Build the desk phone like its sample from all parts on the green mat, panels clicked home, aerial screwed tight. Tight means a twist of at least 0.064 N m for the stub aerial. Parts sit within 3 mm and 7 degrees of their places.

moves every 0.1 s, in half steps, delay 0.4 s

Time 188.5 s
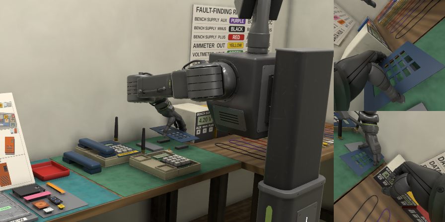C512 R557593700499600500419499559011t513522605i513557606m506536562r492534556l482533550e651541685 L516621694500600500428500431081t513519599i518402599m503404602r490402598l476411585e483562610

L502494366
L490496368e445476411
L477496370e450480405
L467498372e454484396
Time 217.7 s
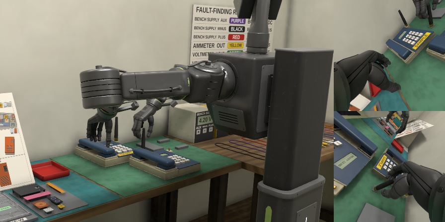C512 R485617664500600500422500437030t512518604i520560605m505561605r492534555l482533550e571550692 L454605601500600500556500417061t512497605i517425605m504424606r489424602l478424591e466546507

Ri500495500m500495500
Rt500503500i500495500m500495500
Rt500504500i500495500m500495500
Rt500504500i500495500m500495500
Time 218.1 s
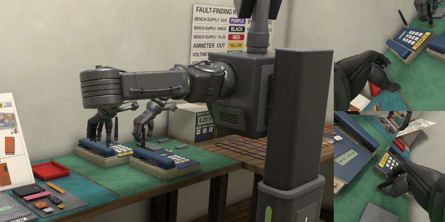C512 R485620664500600500422500437020t513522604i520555605m505556605r492534555l482533550e571552692 L454605601500600500556500417061t512497605i517425605m504424606r489424602l478424591e466546507

Rt500504500i500495500m500495500
R502496500t500501500i500498500m500499500
R504478499t500506498i499498499m500498499
R511458498500496500500t501510497i499497498m500497498r500500497l500500498
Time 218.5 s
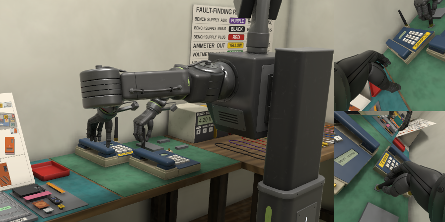C512 R485620664500600500422500437010t513526604i520549605m505550605r492534555l482533550e571552692 L454605601500600500556500417061t512497605i517425605m504424606r489424602l478424591e466546507

R528446489500476500500t501509497
R551448479500454500500t501509498i499495499m499495498
R571462470500432500500i499495499r500500498l501500498e526504511
R582476466500422500500r500500498e523508510 Le497504504
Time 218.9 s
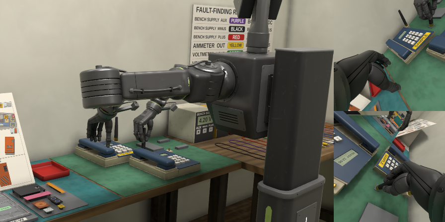C512 R485620664500600500422500437007t513527605i520547606m505548606r492534555l482533550e571552692 L454605601500600500556500417061t512497605i517425605m504424606r489424602l478424591e466546507

R586484465498414500500i499495498r500500498l501500498e519508508
R586490463498416498500 Le497506504
R571496470498430498500r500500498l500500498
R553502477500450498500
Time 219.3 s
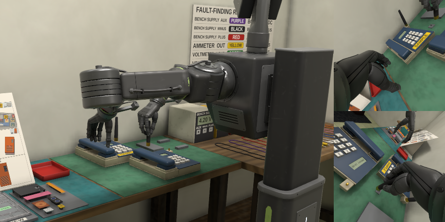C512 R491612661499600501436500423006t513529605i520547606m505547605r492534552l482533547e575550694 L454605601500600500556500417061t512497605i517425605m504424606r489424602l478424591e466546507

R531508487
R515504495
hold
R504500499498498500500r499501499l500501499
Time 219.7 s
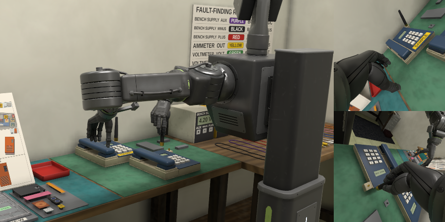C512 R504609655499600500477500403005t513529605i520546606m505547605r492534550l483533545e578550695 L454605601500600500556500417061t512497605i517425605m504424606r489424602l478424591e466547507

hold
hold
hold
Rr500501499l500501500
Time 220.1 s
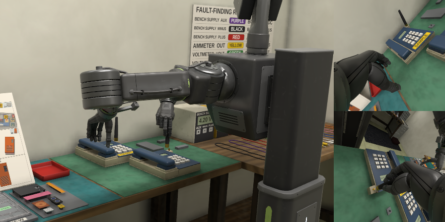C512 R508610654500600500488500401005t513529605i520546605m505547605r492534549l482533544e578551695 L454605601500600500556500417061t512497605i517425605m504424606r489424602l478424591e466547507

R506498503500500498500
R509500506
R513500508498500498500
R515502509
hold
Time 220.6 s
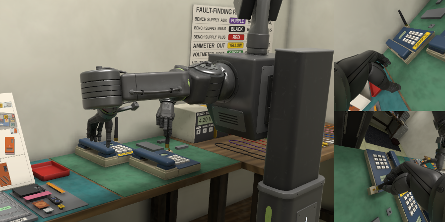C512 R508611654500600500489499401005t513529605i520546605m505547605r491535547l482535543e578551695 L454605601500600500556500417061t512497605i517425605m504424606r489424602l478424591e466547507

R508502501
R504502501
R502504498
R502506500
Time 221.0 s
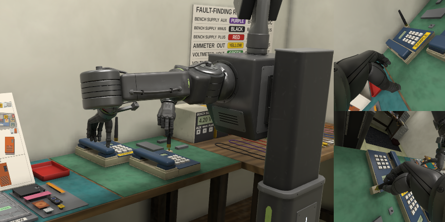C512 R509611655501600499489499401005t513529605i520546605m505547605r491535547l482535543e579552695 L454605601500600500556500417061t512497605i517425605m504424606r489424602l478424591e466547507

R502510500
R502512500
R502512500
R502498500
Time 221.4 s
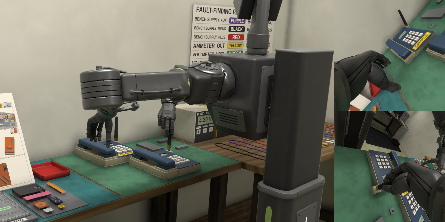C512 R510611655501600499489499401005t513529605i520546605m505547605r491535547l482535543e579552695 L454605601500600500556500417061t512497605i517425605m504424606r489424602l478424591e466547507

hold
hold
hold
R504498499t500509497
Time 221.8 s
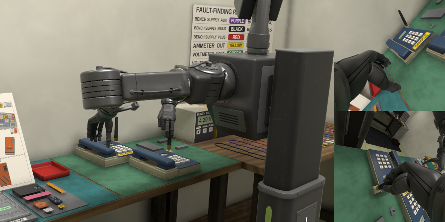C512 R510612655501600499489499401005t513529605i520546605m505547605r491535547l482535543e579553695 L454605601500600500556500417061t512497605i517425605m504424606r489424602l478424591e466547507

hold
R504496499
R502492500
R500488498
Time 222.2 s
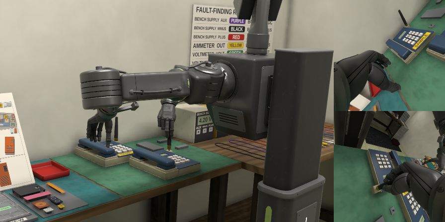C512 R510612655501600499489499401005t513528605i520546605m505547605r491535547l482535543e579553695 L454606601500600500556500417061t512497605i517425605m504424606r489424602l478424591e466547507

R496488491
R492490486502500502500
hold
hold
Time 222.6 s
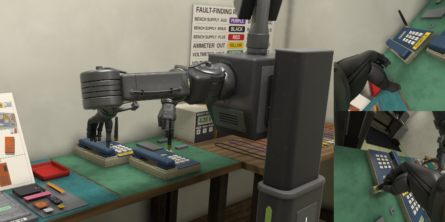C512 R510612655501600499489499401005t512529605i520546605m505547605r491535547l482535543e579553695 L454605601500600500556500417061t512497605i517425605m504424606r489424602l478424591e466547507

hold
hold
hold
hold
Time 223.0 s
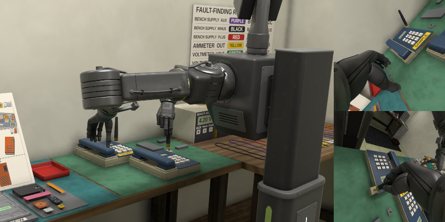C512 R508610654500600500489500401005t512529605i520546605m505547605r491535547l482535543e578552695 L454605601500600500556500417061t512497605i517425605m504424606r489424602l478424591e466547507

hold
R504500501
R507500505
R511502508498500500500
R510504510
R509504508
hold
R504502501
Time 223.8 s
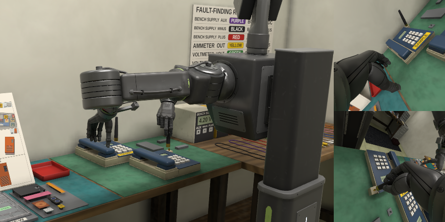C512 R509610654500600500489500401005t512529605i520546605m505547605r491535547l482535543e578552695 L454605601500600500556500417061t512497605i517425605m504424606r489424602l478424591e466547507

R504504501
R502506500
R502508500
R502510500
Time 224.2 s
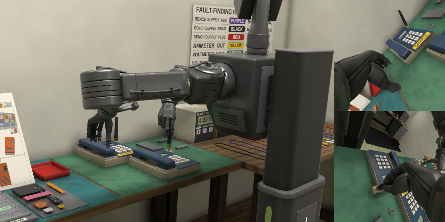C512 R510611655500600499489499401005t512529605i520546605m505547605r491535547l482535543e580553696 L454605601500600500556500417061t512497605i517425605m504424606r489424602l478424591e466547507

R502512498
R504510499
hold
hold
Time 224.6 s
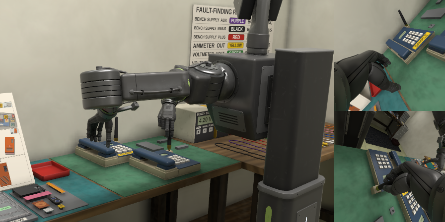C512 R510612655500600499489499401005t512529605i520546605m505547605r491535547l482535543e580553695 L454605601500600500556500417061t512497605i517425605m504424606r489424602l478424591e466547507

hold
R502500498500528502500e521490508
R502500500500560502500
R502500500500598502500
R502502500500620500500e561448520
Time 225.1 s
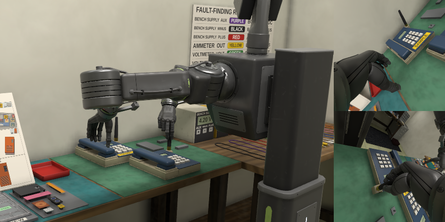C512 R510614655500600499489499401005t512528605i520546605m505547605r491535547l482535543e580554695 L454605601500600500556500417061t512497605i517425605m504424606r489424602l478424591e466547507

R502500500500624502500
R502500498498616502500e531452506
R503500496497610504500e531502506 Le500504500
R503502496497614504500
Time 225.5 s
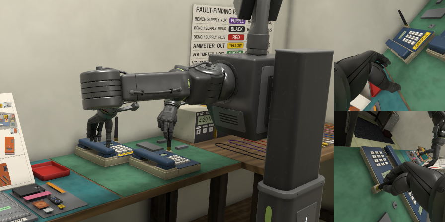C512 R510614655500600500463499407005t512529604i520546605m505547605r491535547l482535543e585552697 L454605601500600500556500417061t512497605i517425605m504424606r489424602l478424591e466547507

R500500498499626504500
R500500500501638506500
R498498500501648506500t504507498e432552481
R499500496501650504500e382480470
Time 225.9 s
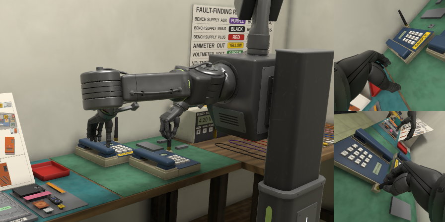C512 R510614655500600501413501450005t511529604i520546605m505548605r491535547l482535543e592544699 L454606601500600500556500417061t512497605i517425605m504424606r489424602l478424591e466547507

R497500495499648504500i498495498m500493497e329372438
R500500498504646503500m501494497e304308394
R502498502506648501500e316312360
R503496505506652499500i499498499e351362350
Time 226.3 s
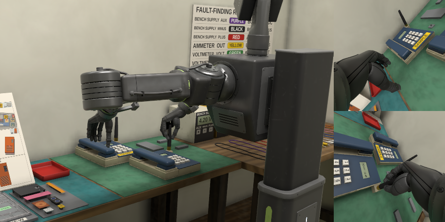C512 R510614655500600501402500522004t511530604i521546605m505548606r491535547l482535543e589555698 L454605601500600500556500417061t512497605i517425605m504424606r489424602l478424591e466547507

R505496505506654499500e387416363
R506496503504640499500e419454389
R504496501502620500500e442478416
R504496499502582500500
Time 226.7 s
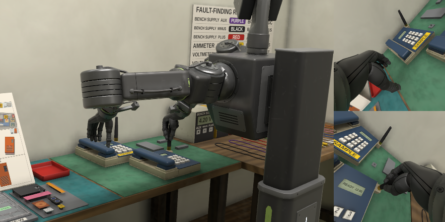C512 R509614655499600500450500587004t512530604i519544605m506550605r491535547l482535543e562532685 L454606601500600500556500417061t512497605i517425605m504424606r489424602l478424591e466546507

hold
Re492500488
R502498498500504500500
hold
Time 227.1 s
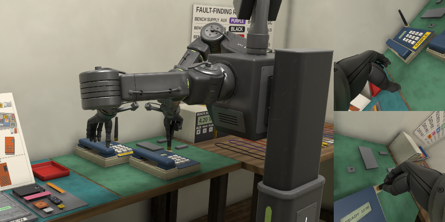C512 R509614656501600502529498596005t514529604i519546605m506548605r491535547l482535543e546520666 L454606601500600500556500417061t512497605i517425605m504424606r489424602l478424591e466547507

hold
R502498500500478500500t500505499i500498500m499496499e504502509
R502498500500454500500t500501500i500499500m500499500e514504523
R502498500500418500500t500499500i500501500m500501500e530508546
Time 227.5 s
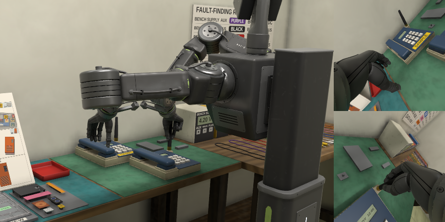C512 R510614656501600502547497588005t514529604i519546605m506548605r491535547l482535543e544520662 L454605601500600500556500417061t512497605i517425605m504424606r489424602l478424591e466546507

R502500500500392500500t500499500
R502500498500374500500t500498500i500502500m500502500e549490554
R502498498500368500500t500498500i500503500m500503500e560490560
R505498497498366500500t499497500i500503500e586510587
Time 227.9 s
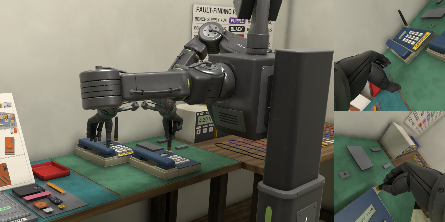C512 R509614656501600502538497592006t514528605i520546605m506549606r491535547l482535543e545520664 L454605601500600500556500417061t512497605i517425605m504424606r489424602l478424591e466546507

R505498497498364500500e602526596
R504500499498364502500t499499500i500503500m500502500r500500501l500500501e625548607
R504500501500364502500t499501500i500503500r500500503l500500502e636564601
R504498501500364502500i500503500m500501499r500499503l500498504e635562584
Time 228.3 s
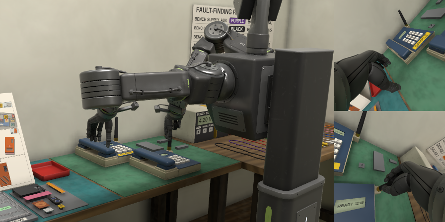C512 R509614656500600503474498597011t514526605i520548605m506551606r491535547l482535543e552519672 L454605601500600500556500417061t512497605i517425605m504424606r489424602l478424591e466546507

R506498503500366502500r500499505l500499502e610536555
R506500503498370502500l501498503e565496522
R506500499496374501500m499500500r500499504e505440485
R502496502497400504500r500500502l501499502e470426466
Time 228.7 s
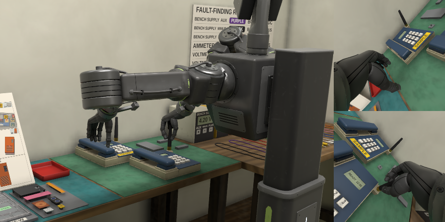C512 R509614655500600501414499551016t513524605i520551605m506554606r491535549l481535544e570525688 L454605601500600500556500417061t512497605i517425605m504424606r489424602l478424591e466547507

R493492505497432506500r500500502e477458480
R491492504499458506500l500500501e510522510
R496496501499468504500e535568531
R502498500500470502500
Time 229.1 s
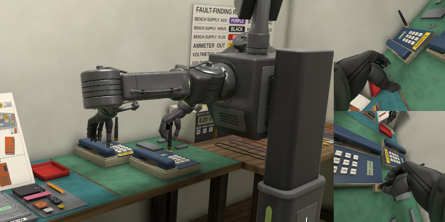C512 R511615655501600501403501478016t513525605i520553605m506554605r492534554l482533548e583527694 L454605601500600500556500417061t512497605i517425605m504424606r489424602l478424591e466546507

R504498503498470502500
R504498501498470500500
R502498500500470500500
R502500498500470500500
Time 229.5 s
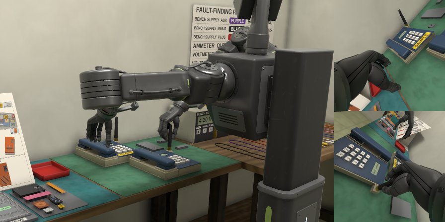C512 R509614655499600500415499447017t513524605i520553605m505554605r492534555l482532550e582525693 L454606601500600500556500417061t512497605i517425605m504424606r489424602l478424591e466546507

R502500500500452500500
R504500501500420500500
R504500501500390500500e453566489
R502500500498372500500
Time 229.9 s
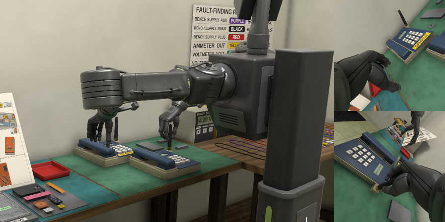C512 R509614655499600499426499433016t513525605i520553605m505554605r492534556l482532550e587536697 L454605601500600500556500417061t512497605i517425605m504424606r489424602l478424591e466547507

R500498498498378500500t500506500i500496500m500496500e412534467
R500496498498396500500e419510467
R503498496498428500500t500506500i500495500m500495500e436492472
R504500499500460500500t500501500i501500500m500495500
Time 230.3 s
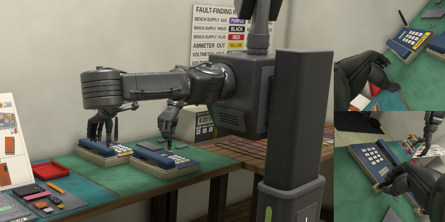C512 R510614656500600500456500410016t513525605i520553605m505554605r492534556l482532550e584546697 L454605601500600500556500417061t512497605i517425605m504424606r489424602l478424591e466547507

R502498500502498500500t500501499i500501500m500495500
R502500500502534500500m500495500
R504500501502572500500t500507498i499497499m500499499
R504500501502606500500t500509498i499496499r500500498l500501499
